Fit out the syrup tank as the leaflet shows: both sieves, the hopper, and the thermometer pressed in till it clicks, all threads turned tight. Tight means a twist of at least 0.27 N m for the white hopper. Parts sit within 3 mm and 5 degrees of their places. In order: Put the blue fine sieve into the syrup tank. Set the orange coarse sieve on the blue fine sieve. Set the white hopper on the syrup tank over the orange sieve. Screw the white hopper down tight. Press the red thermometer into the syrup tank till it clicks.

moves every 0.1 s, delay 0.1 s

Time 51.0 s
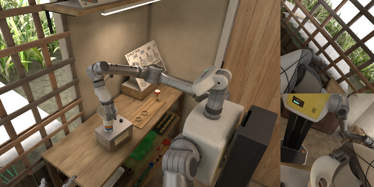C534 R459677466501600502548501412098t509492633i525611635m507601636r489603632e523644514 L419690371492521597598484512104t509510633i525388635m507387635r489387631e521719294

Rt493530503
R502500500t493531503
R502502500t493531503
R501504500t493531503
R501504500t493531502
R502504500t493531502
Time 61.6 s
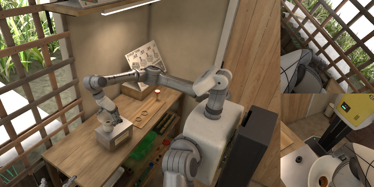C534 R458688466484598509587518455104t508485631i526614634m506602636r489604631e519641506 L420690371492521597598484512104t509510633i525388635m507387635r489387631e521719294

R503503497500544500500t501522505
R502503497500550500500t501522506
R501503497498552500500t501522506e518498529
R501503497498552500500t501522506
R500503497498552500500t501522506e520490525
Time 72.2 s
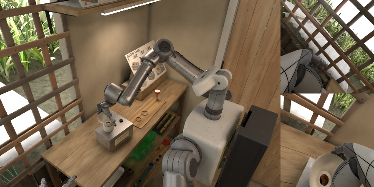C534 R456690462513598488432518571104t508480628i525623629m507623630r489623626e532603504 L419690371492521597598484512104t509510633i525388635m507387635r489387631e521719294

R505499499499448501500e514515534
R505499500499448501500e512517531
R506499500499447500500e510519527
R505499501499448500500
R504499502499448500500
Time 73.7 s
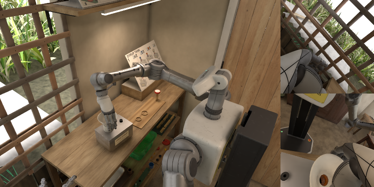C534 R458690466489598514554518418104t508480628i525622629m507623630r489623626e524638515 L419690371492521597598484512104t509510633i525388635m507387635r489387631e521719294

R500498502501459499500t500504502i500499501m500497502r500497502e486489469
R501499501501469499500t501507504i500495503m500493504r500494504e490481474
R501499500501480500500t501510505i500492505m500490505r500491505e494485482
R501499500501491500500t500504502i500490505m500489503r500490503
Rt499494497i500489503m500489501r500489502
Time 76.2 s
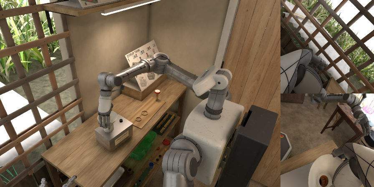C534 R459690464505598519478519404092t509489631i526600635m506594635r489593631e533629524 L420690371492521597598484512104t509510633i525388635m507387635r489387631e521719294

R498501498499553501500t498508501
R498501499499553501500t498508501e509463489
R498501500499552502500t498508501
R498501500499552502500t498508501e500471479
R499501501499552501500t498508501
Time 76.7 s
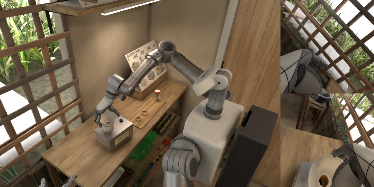C534 R457690462518598507408519465092t509489631i525600635m506594635r488593631e539610521 L420690371492521597598484512104t509510633i525388635m507387635r489387631e521719294

R499501502500552501500t498508500
R499501503501553502500t497507500e487486468
R499501504501553502500t497507500i499490501
R500501504501551501500t497507501e484492463
R501501504501548501500t497507501e485495464
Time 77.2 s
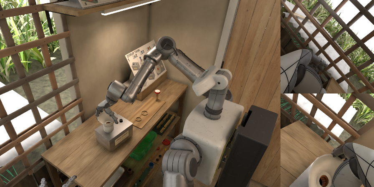C534 R455690462515598489420519557091t509490631i525600635m506595635r489594631e534601506 L419690371492521597598484512104t509510633i525388635m507387635r489387631e521719294

R502501504502541500500t498503500i499496501m500499500e486498469
R503501503502532500500t500501500i500501500m500501500r499500500e488501476
R503501502502521500500t500500499r500501500
R503500501501509500500t500500499i499500500m500501500
Rt500499499i499500500m500501500r500502500
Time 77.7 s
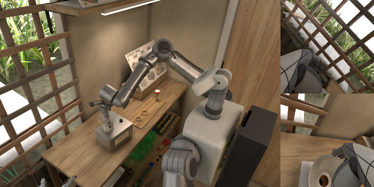C534 R455691464505598482473518594094t509488631i526602635m506595635r488594631e529599493 L419690371492521597598484512104t509510633i525388635m507387635r489387631e521719294

Ri499501500m500502500r500502500
Rt499495498i499505500m500506500r500506500
Rt498488496i499511499m500512500r500511500
Rt498485495i498518496m500517499r500517499
R501499500500501501500i498519493m500518496r500518496
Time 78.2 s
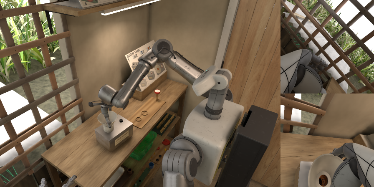C534 R455691464505598483474518595104t507478627i525612634m506605635r488604632e529600492 L420690371492521597598484512104t509510633i525388635m507387635r489387631e521719294

Rt499494497i499510494m500514494r500513495
Rt500499500i501502498m500508496r500509496
Rt500501500i501499499
R502499499500493500500t500502501i501497501
R502499498500484500500t500502501
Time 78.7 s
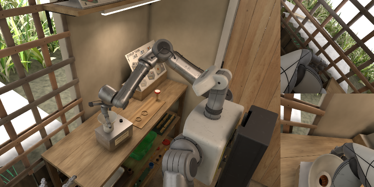C534 R455691464504598483474518595104t506471624i525625628m507622630r488623626e529599492 L419690371492521597598484512104t509510633i525388635m507387635r489387631e521719294

R503499498500472500500t500503501i500498501
R504498497500460500500t500504501e511501524
R504498496499453500500e514503531
R505498497499449500500t500503500e514509535
R505499498499447500500t500503501e514513537
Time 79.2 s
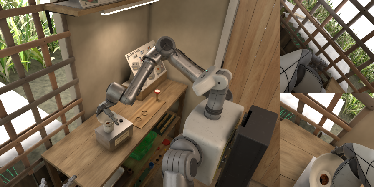C534 R456690462515598490420518558104t507476626i525622629m506622630r488623626e534600503 L420689371492521597598484512104t509510633i525388635m507387635r489387631e521719294

R505499499499447501500t500503501e513516535
R505499500499447501500t500502501e511519531
R506500501499447500500e507523527
R505499501499447500500e502528523
R504498502499447500500e496535519
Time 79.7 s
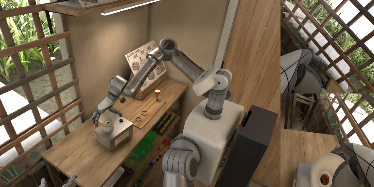C534 R459691462517598507408518464104t508480628i525622629m506622630r488623626e540608520 L420690371492521597598484512104t509510633i525388635m507387635r489387631e521719294

R504499503499447500500e490541514
R504499503499446499500e485543506
R504499503499446499500e480540496
R503499503499447499500e477534487
R502499503500447499500
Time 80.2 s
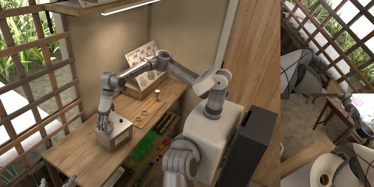C534 R459690465503598517481518404104t508480628i525622629m506623630r488623626e535628526 L419690371492521597598484512104t509510633i525388635m507387635r489387631e521719294

R502500503500446499500e472520471
R501500503500447499500
R500499502501447499500
R500499502501449499500e478506464
R500499501501453499500t500502501i500498501m500499501r500499501e482496466
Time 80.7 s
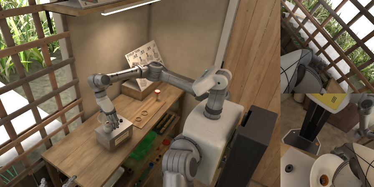C534 R458691466487598512570517431104t508480628i525622629m506623630r488623626e523638513 L419690371492521597598484512104t509510633i525388635m507387635r489387631e521719294

R500499501501462499500t501505503i500495503m500496503r500495503e488486471
R500498501502473500500t501508505i500492505m500492505r500492504e492483477
R501498501502485500500t501510505i500490505m500490504r500490504
R502499500501494500500t500504502i500489503m500489502r500489502
Ri500498501m500489501r500489501e498498495
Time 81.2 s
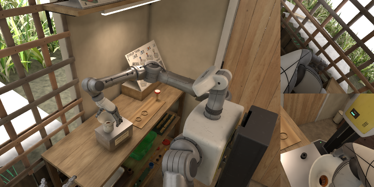C534 R457690466483598505595518475104t508485631i525616633m506613635r488613631e518633502 L420690371492521597598484512104t509510633i525388635m507387635r489387631e521719294

Rm500490500r500490500
Rm500495500
Rm500495500r500495500
R501500500t501512503i499491503m500498500r500501500
Rt501524505i499485504m500495500e496513499
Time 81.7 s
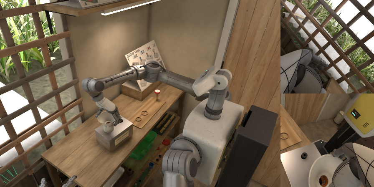C534 R457690466483598505595518476104t508485631i526618633m506601635r488600631e518632502 L420690371492521597598484512104t509510633i525388635m507387635r489387631e521719294

Rt501536506i499479506m500493500e496520501
R502501500t501538505i498480505m500493500
R504502499t500537504
R505503499500505499500t500537504i497478505m500496500
R504503498499513499500t501537505i498479505m500498500
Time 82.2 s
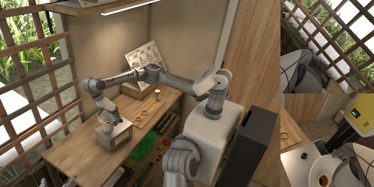C534 R457690466482598505595519475101t508487632i526614634m506596635r488602631e518637503 L420690371492521597598484512104t509510633i525388635m507387635r489387631e521719294

R504503497499525499500t501538505i498481504
R504503497500537499500t501538505i497482504
R504503496500546499500t501538505
R503503495499551499500t501538505i497485504e517499527
R503503495499554500500t501538505e518493528
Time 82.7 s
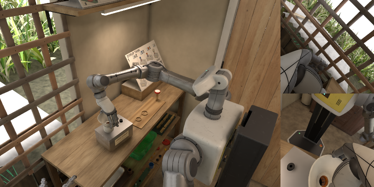C534 R459690466488598515562519424100t508487632i526612635m506596635r488602631e522637511 L420690371492521597598484512104t509510633i525388635m507387635r489387631e521719294

R502503495499555500500t501538505i497481504e522488528
R500504496498555500500t501538505e522485525
R499504497498555500500t501538505e521479519
R498505498499555501500t501539505i497481504e520472512
R498506498499555501500t501539505i497482504e518464503
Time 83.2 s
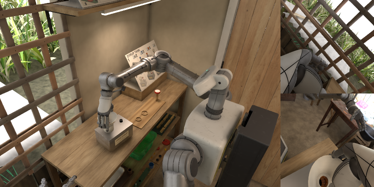C534 R459690463507598518468519407102t508486632i527613634m506595636r488602631e533628524 L420690371492521597598484512104t509510633i525388635m507387635r489387631e521719294

R498506499499553501500t501539505e513460493
R498506500499549501500t501539505e508462485
R499506501499545501500t501539505m501500500e504469482
R500506502499540501500t501540505e500477482
R500506502499534500500t502540505e497485484
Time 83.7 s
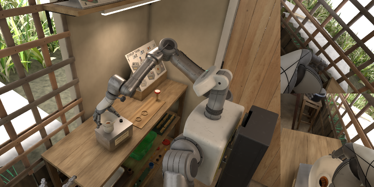C534 R457690462517598506407518469102t508486632i526613635m507595636r488602631e539607519 L420690371492521597598484512104t509510633i525388635m507387635r489387631e521719294

R501505503500530500500t502539505
R501506503500525501500t502539505i496483504
R501506503500521501500t502538505m500499500
R502505503500518501500t502539505
R502506504501515501500t502538505m500498500
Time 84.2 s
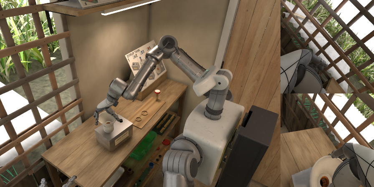C534 R456690461518598497403518513100t508488632i529612635m507596636r488602631e538601512 L420690371492521597598484512104t509510633i525388635m507387635r489387631e521719294

R502506506500511500500t502537505i493484504
R502505506500508500500t501537504i494482504m499496499
Rt501537504
Rt501536504r500496501
Rt501536504r500495501
R503504506500503501500t500518504i497492502m500498500r500498500
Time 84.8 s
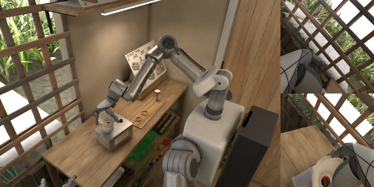C534 R456690461518598496404518522097t509490633i531610636m507597635r488603631e537600509 L420690371492521597598484512104t509510633i525388635m507387635r489387631e521719294

R503501506500501501500t500499500i499500500m500499500r500501500
R503500505500500501500i500501500m500501500r500502500
Rt500500499i499501500r500502500
Rt500500499m500501500r500502500
Rt500500499i498499500m500502500r500503500
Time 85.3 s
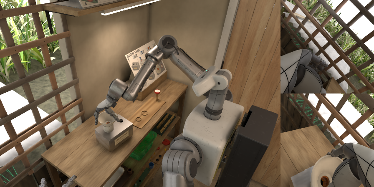C534 R456690461517598497404518520103t508487632i533613634m507598635r488603631e538600510 L419690371492521597598484512104t509510633i525388635m507387635r489387631e521719294

Rt500496497i497506497m500505500r500506500
Rt499492496i496510494m500512500r500511498
R502499501t499489496i494512492m499517498r500516494
R501498500t499489496i495510492m499516495
R501496500i497505496m499512493r500510495
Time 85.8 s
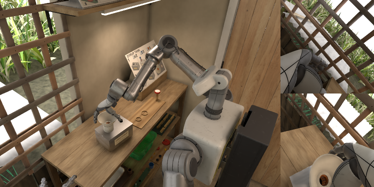C534 R457691462517598496404517521104t507479627i528622629m507610635r488616629e538600510 L420689372492521597598484512104t509510633i525388635m507387635r489387631e521719294

R502492500t500498499i499501500m500510494r500505497e501495496
R502487500t500501500i500498502
R502482500t500502501
R501481500t500503501
R501483500
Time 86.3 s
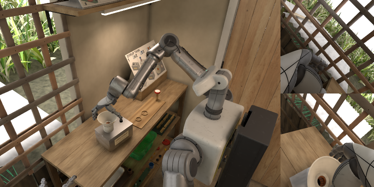C534 R457686462517599496404517521104t507475626i525626626m506626627r488626624e540597510 L420690371492521597598484512104t509510633i525388635m507387635r489387631e521719294

R501488500
hold
hold
R502499501
hold
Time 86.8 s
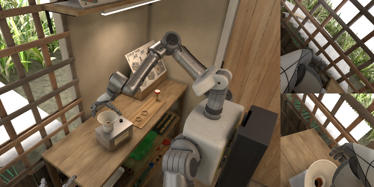C534 R456681462517598496404517521104t507477626i525625627m506626627r488626624e541595509 L419690371492521597598484512104t509510633i525388635m507387635r489387631e521719294

Ri500499501
Rt500503502i500496503m500498502r500491502
Rt501508504i500492505m500494504r499455501
Rt501512506i500490507m500490507r500425475
Rt501511505i500490506m500489506r501435450
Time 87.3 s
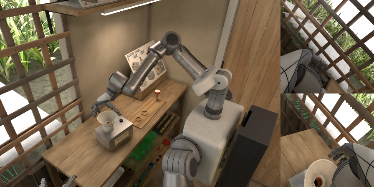C534 R457681462517598496404517521104t508482629i525620631m506622630r487593626e541595509 L419690371492521597598484512104t509510633i525388635m507387635r489387631e521719294

Rt501506503r503468455
Ri500497501
Rr500499493
Rr500500494
R505498504500498500500t500503501i501500500m500496500
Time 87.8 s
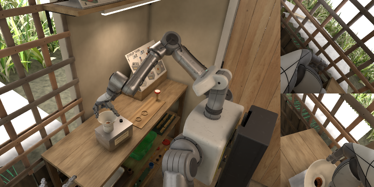C534 R456681462517598496404517521104t509490633i525610636m506613635r489543575e541595509 L419690371492521597598484512104t509510633i525388635m507387635r489387631e521719294

R511497512500496500500t501506501i501496500m500493500
R519496524501492501500t501509500i500493499m500490500e520497521
R528496535501488501500t502510500i500494499m500499500e531498531
R533495540501486502500t502509499i500496498e537502537
R534498542501485502500t502509500i500495499e540505538
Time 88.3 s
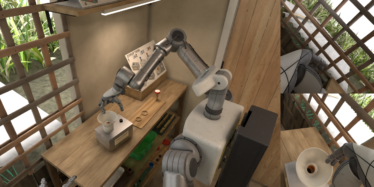C534 R465679474515599500401515507086t511502634i525601636m507607635r489543571e550594519 L420690371492521597598484512104t509510633i525388635m507387635r489387631e521719294

R533500542501484502500t501505500i500493500e541508536
R533502542502484502500t501506500e543510533
R533504542502485501500i500495500e544512530
R533505542501485501500t501504500i500495500e544513527
R533506542500485502500t500500501i500501500m500499500e545514524
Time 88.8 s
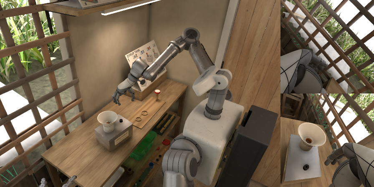C534 R482680497510599507403511479073t512511634i525592635m507609635r489543571e574598538 L420690371492521597598484512104t509510633i525388635m507387635r489387631e521719294

R534507542500485502500t500508500i500497500m500494501r500500499
R533508542501485502500t500501500i500498500m500498500r500501500
R533509542501485502500i500497500m500496500r500500501
R533510541501485502500m500495500r500500501
R532510541500485502500m500491500e535519509
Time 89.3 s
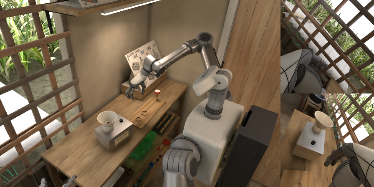C534 R500685520502600510412506452067t513514634i525589636m507605635r489544572e599608549 L420690371492521597598484512104t509510633i525388635m507387635r489387631e521719294

R532511542500485501500m500490500e531518507
R532512542500484501500m500489500e528519506
R532514542500484502500t500508500i500496500m500498500r500500499e525520505
R532514541499485502500t501519498i499491499m500495499r500500497e521518504
R532514541499485501500t500498500i500501500m500498500r500500499
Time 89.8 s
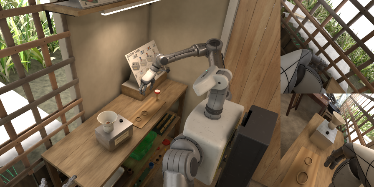C534 R516692542494599509430502429056t513517634i525586635m507593635r489543571e618619553 L420690371492521597598484512104t509510633i525388635m507387635r489387631e521719294

R532515541500485501500m500497500r500500501
R531516541499485502500
R530516540499485502500
R526514535499486501500t500499500e497510503
R520511525499490500500e494506503
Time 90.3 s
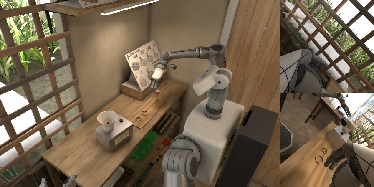C534 R533700564487599505452498412060t512513634i525589636m507589635r489543571e626628555 L420689371492521597598484512104t509510633i525388635m507387635r489387631e521719294

R512506515500494499500
hold
hold
R500499499500500500500
hold
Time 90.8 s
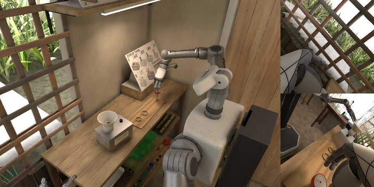C534 R537703570487599504459498409060t512513634i525589636m507589635r489543571e625629556 L420690371492521597598484512104t509510633i525388635m507387635r489387631e521719294

hold
R500505501500499500500
R499510502500497500500
R499513501
R499512501t500502500i500498500m500498500
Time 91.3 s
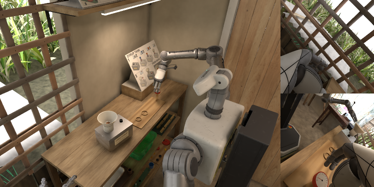C534 R536706570487599503461497408060t512513634i525589636m507589635r489543571e623631556 L420689371492521597598484512104t509510633i525388635m507387635r489387631e521719294

R501511500t501505500i500495500m500495500
R501509499t501508500i500492500m500492500
R501505499t502510500i500490500m500490500
Rt502510500i500493500m500490500
Rt500503500i500495500m500495500
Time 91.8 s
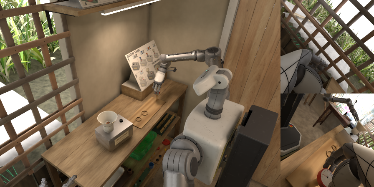C534 R536711570487599503461497408040t514522634i525579636m507579635r489543571e622633557 L420689371492521597598484512104t509510633i525388635m507387635r489387631e521719294

Ri500498500m500499500
R501498500t500508498i500496499m500497498r500500498
R501489500t501515497i499494499m500494498r500500497
R500477499t501516496i499493498m500493497r500500497
R500466499t501517497i499490498m500491498r500500497e502487496
